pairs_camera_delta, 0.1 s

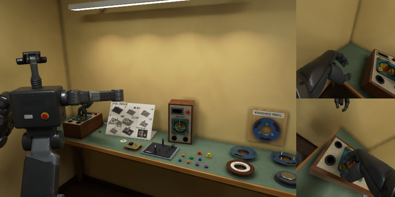R -568 170 2000, 2 96 27, -90 -10 43, 28, tips 15 25 124, 23 68 125, 6 68 126, -10 40 64, -21 39 57. L -873 126 1946, 66 59 47, 42 23 -88, 29, tips 15 -25 124, 24 -68 125, 6 -69 126, -10 -40 66, -21 -39 60. Base. Camera 836, -2 -96 -26

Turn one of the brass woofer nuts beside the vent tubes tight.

R: position x=+0 y=+1 z=+1 rotation rx=-0.4 ry=-18.1 rz=-5.0 grip=-1 thumb thumb_x=+0 thumb_y=-1 thumb_z=+0 index index_x=+0 index_y=+1 index_z=+0 middle middle_x=+0 middle_y=+0 middle_z=+0 ring ring_x=+0 ring_y=+0 ring_z=+1 little little_x=+0 little_y=+0 little_z=+2 | L: position x=+0 y=+0 z=+0 grip=+1 thumb thumb_x=+0 thumb_y=+1 thumb_z=+0 middle middle_x=+0 middle_y=+0 middle_z=+0 ring ring_x=+0 ring_y=+0 ring_z=-1 little little_x=+0 little_y=+0 little_z=+0 | base forward=+0 left=+0 turn_left=+0.0
